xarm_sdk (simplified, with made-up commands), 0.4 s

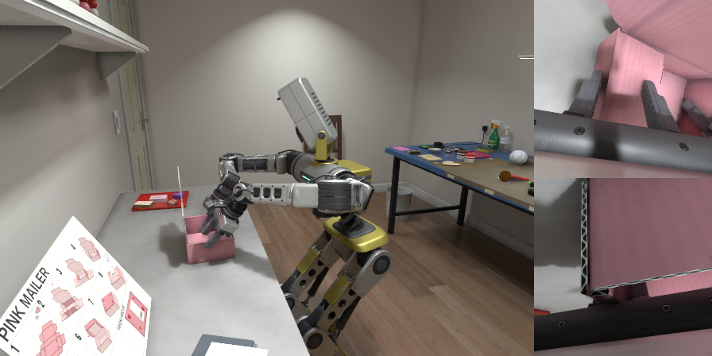R 497 -110 822, 55 -8 -83, 14 99 0, 9. L 524 96 877, 53 -37 -76, -12 -92 36, 48. Base. Camera 728 1129 1390, -36 -89 -29, -93 38 -2
right.set_servo_cartesian([496.9, -109.6, 821.6, -179.9, 33.5, 172.2])
right.set_gripper_position(73)
left.set_servo_cartesian([524.5, 96.1, 877.2, 154.5, -32.2, 7.1])
left.set_gripper_position(370)
base.move(0.0, 0.0, 0.0)

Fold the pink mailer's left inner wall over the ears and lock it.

right.set_servo_cartesian([499.1, -109.3, 817.4, -180.2, 35.0, 172.2])
right.set_gripper_position(68)
left.set_servo_cartesian([524.5, 93.9, 855.9, 178.1, -34.4, -6.4])
left.set_gripper_position(317)
